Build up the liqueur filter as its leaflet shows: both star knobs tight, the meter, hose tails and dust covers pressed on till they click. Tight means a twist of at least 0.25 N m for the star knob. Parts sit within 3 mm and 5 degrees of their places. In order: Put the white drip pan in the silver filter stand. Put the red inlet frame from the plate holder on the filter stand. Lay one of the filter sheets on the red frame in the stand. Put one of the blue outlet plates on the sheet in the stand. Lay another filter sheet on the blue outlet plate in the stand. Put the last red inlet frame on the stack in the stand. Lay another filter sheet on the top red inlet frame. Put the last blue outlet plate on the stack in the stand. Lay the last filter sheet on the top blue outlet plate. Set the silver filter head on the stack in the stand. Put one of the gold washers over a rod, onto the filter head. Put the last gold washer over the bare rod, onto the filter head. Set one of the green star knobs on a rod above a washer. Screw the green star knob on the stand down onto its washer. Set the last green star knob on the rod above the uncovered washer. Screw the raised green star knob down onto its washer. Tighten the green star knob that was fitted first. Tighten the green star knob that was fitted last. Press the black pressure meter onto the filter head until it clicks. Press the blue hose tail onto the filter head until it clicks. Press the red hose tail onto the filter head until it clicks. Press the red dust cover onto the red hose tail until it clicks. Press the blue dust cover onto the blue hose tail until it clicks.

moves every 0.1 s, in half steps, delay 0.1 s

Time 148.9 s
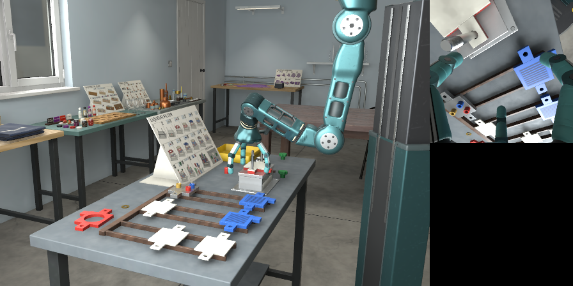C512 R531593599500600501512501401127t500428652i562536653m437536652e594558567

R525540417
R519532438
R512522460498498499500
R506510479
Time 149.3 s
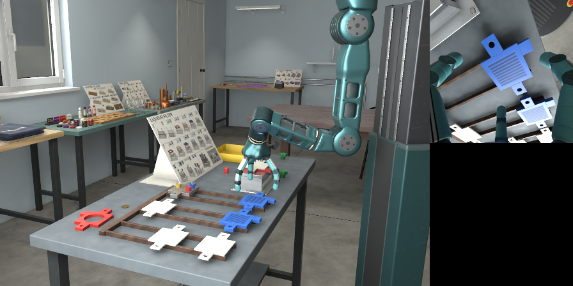C512 R537602581500600501513501401127t500428652i562536653m438536652e604559565

hold
hold
hold
R500524500t500505500i496497500m505497500
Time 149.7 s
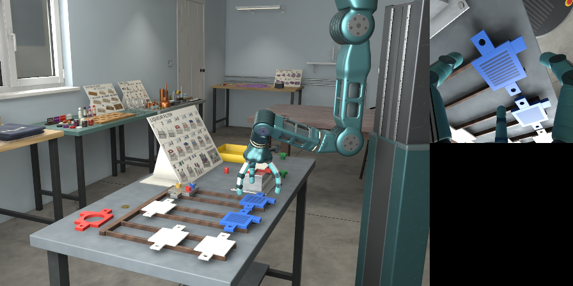C512 R538603579500600500513500401127t500428652i562536653m438536652e604559565

R501548498t500511500i491495500m510494500
R502556496t500511500i490494500m510494500
R502546496t500508500i490494500m510494500
R501528498t500505500i490494500m511494500
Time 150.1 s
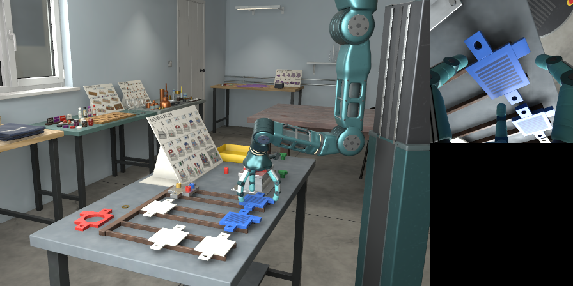C512 R538612578500600500513500401107t500439652i553531653m447531652e606559565

Rt500504500i490494500m511494500
Rt500505500i490494500m510494500
Rt500494500i490494500m498501500
Ri490494500
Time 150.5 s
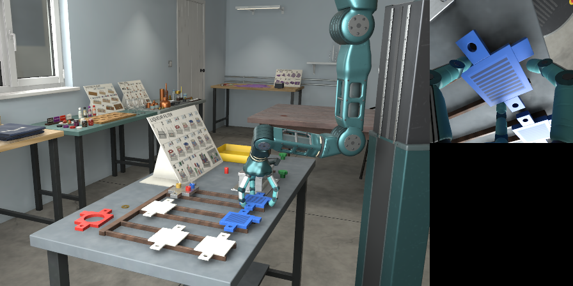C512 R538614578500600500513500401092t500441652i543525653m454527653e606559565

Ri490494500
Rt500501500i496498500m501500500
Rt500516500i489494497m515491499
Rt500527498i477487491m528484494
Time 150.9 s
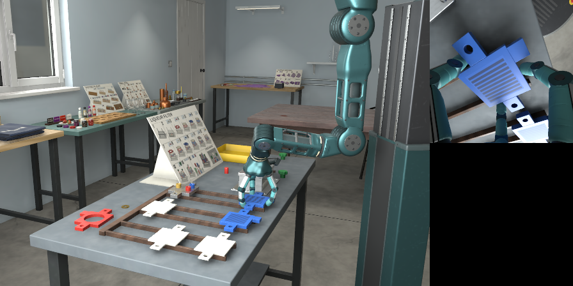C512 R538614578500600500513500401090t500436652i535520653m452528653e606559565

Rt500533495i468482485m537479489
hold
Ri468482485
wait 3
R502472505
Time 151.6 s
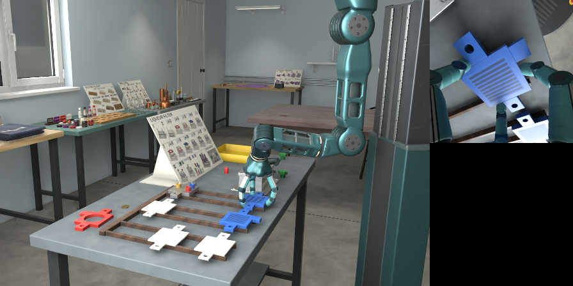C512 R538614578500600500513500401083t500443652i534520652m455526652e606559565

R507442514
R522424537500502500500
R538420561
R547416575
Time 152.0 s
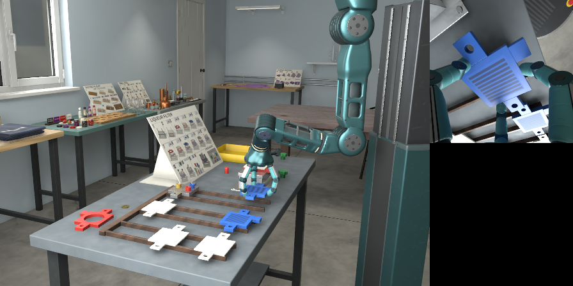C512 R541602584500600500512500401083t500443652i534520652m455526652e608558564

R549412581
R545414585501502498500i468482485m535481489
R536420592i468483485m536481489
R513436605503502499500i468483485m536481489
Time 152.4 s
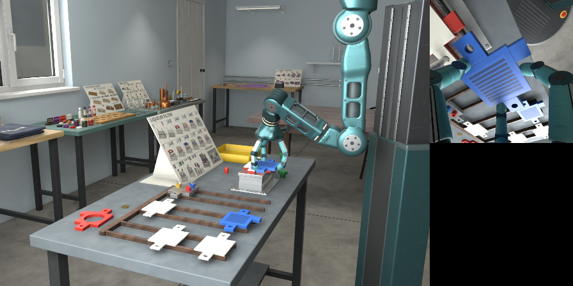C512 R551584601500600499512499401083t500443652i534520652m455526652e605559563

R493454614i468483485m536481489
R474476612i468483485m536482489
R465490602i468483485m536482489
R469496576i468483485m536482489
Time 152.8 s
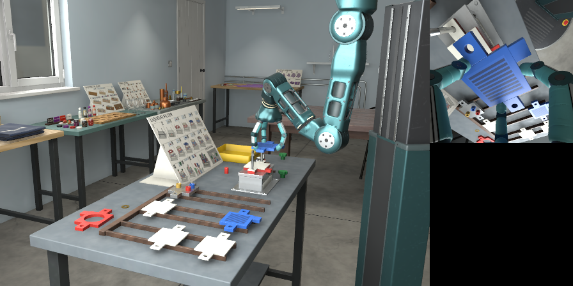C512 R549576624500600499511499401083t500443652i534520652m455526652e590557575

R478498549502502501500i468483485m536482489
R488498523i468483485m536482489
R495500507i468483485m536482489
Ri468483486m536482490
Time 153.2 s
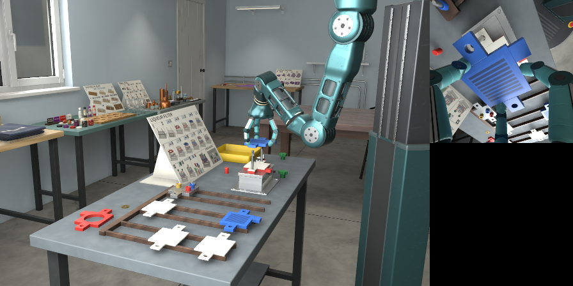C512 R545576633500600500510500401083t500443652i534520652m455526652e586556579

Ri468483486m536482490
Ri468483485m536482489
R500502500i468483485m536482489
R500506500i468483485m536482489
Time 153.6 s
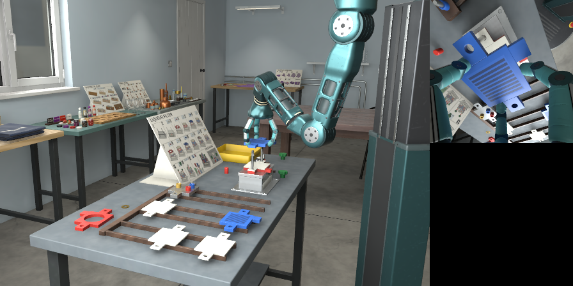C512 R545576633500600500510500401083t500443652i534520652m455526652e586556579

R500510500i468483486m536483490
R500510500i468483486m536483490
R501510498i468483485m536483489
R501510498i468484486m536483489
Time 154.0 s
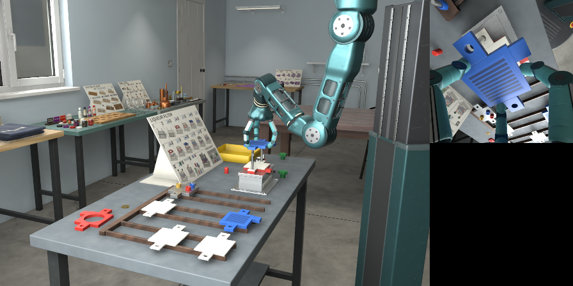C512 R545578633500600500510500401083t500443652i534520652m455526652e587556578

R500510500i468484486m536483489
R500510500i468484486m537483490
R500510500i468484486m537483490
R500508500i468484486m537483489
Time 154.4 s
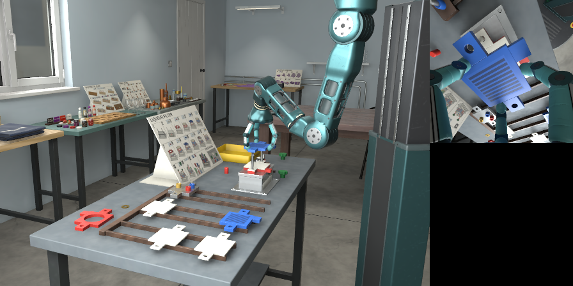C512 R545580633500600500510500401083t500443652i534520652m455526652e588557577

R500504500i468484486m537483489
Ri468484486m537484489
Ri468484486m537484489
Ri468484486m537484489
R500500500i468484486m537484489
R500504500i468484486m537484489
R500510500i467484486m537484489
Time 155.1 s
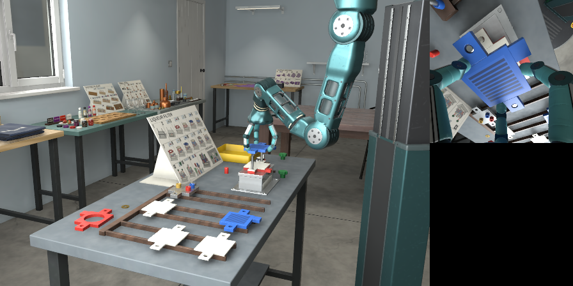C512 R545581633500600500510500401083t500443652i534520652m455526652e589557577

R501512498i467484486m537484489
R501512498i467484486m537484489
R500510500i467484486m537484489
R500510500i467484486m537484489
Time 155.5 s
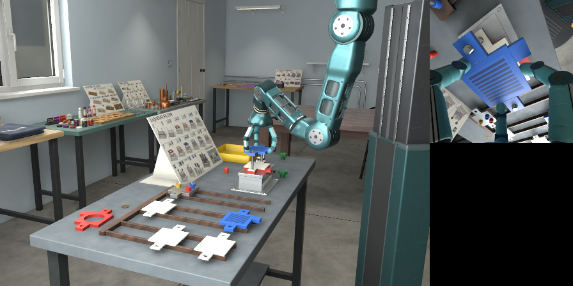C512 R545584633500600500510500401083t500443652i534520652m455526652e589557576

Ri467484486m537484489
R500502500i467484486m537485489
Ri467484486m537485489
Ri467484486m537485489
R500502500i467484486m537485489
R500516500t500528496i467484486m537485489
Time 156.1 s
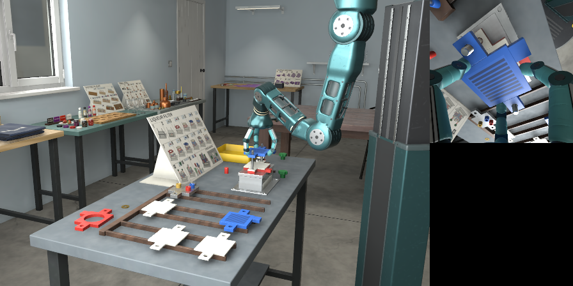C512 R545585633500600500510500401083t500443652i534520652m455526652e590557575

R500534500i467484486m537485489
R501542498i467484486m537485489
R501544498i467484486m537485489
R501536498i467484486m537485489
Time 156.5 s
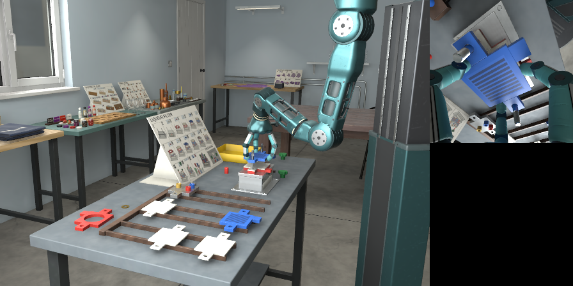C512 R545591633500600500510500401083t500443652i534520652m455526652e592558574

R500524500i467484486m538485489
R500512500i467484486m538485489
Ri467484486m538485489
Ri467484486m538485489
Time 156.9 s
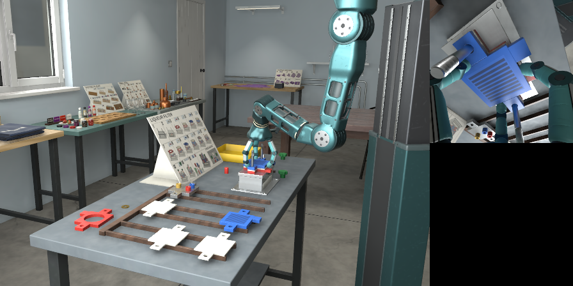C512 R545597633500600500510500401083t500443652i534520652m455526652e593558572

Ri467484486m538485489
Rt500521498i474488491m528487494
Rt500507500i491496498m510496499
Rt500499500i501500500m499500500
Rt500499500
Rt500499500i501501500m499501500
Rt500498500i501501500m498501500
Rt500495500i506503500m495503500
Rt500488500i517510500m490506500
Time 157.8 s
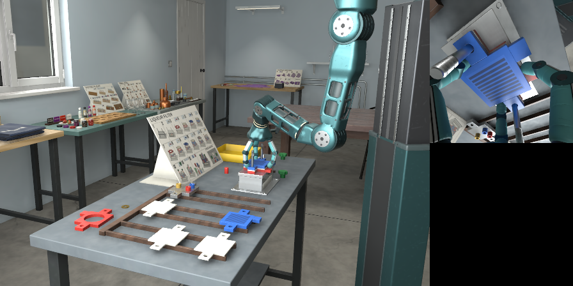C512 R545597633500600500510500401091t500439652i538522652m452528652e593558572

Rt500484500i523514500m486508500
Ri520512500
Rt500495500
Rt500501500
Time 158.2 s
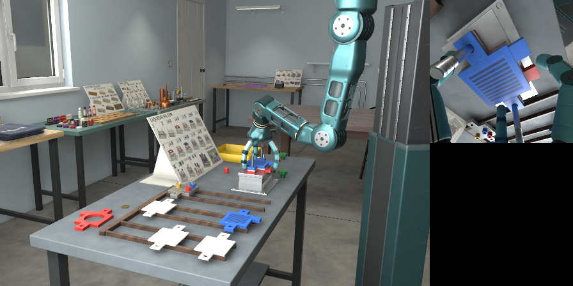C512 R545597633500600500510500401129t500423652i561535653m439535652e593558572

Rt500504500
Rt500504500
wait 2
R500496500
R499476493500498500500
R492458477500494500500
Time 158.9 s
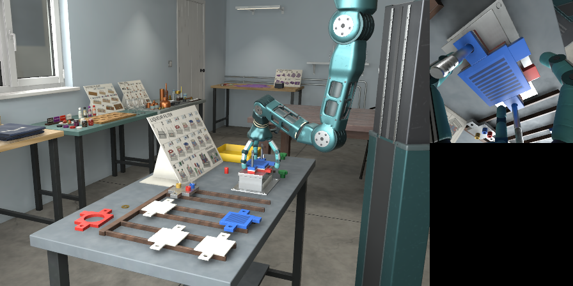C512 R545595632500600500511500401127t500428653i562536653m438536652e593558573

R479468440500486500500
R468488403498478499500
R462502381498474499500
R461504374498472499500
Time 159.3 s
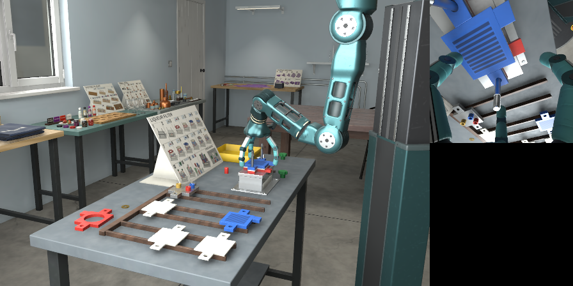C512 R539591615500600500524500403127t500428653i562536653m438536652e596558568

R461506374500470500500
R460510376497472501500
R460512376497472501500
R460514376497472501500
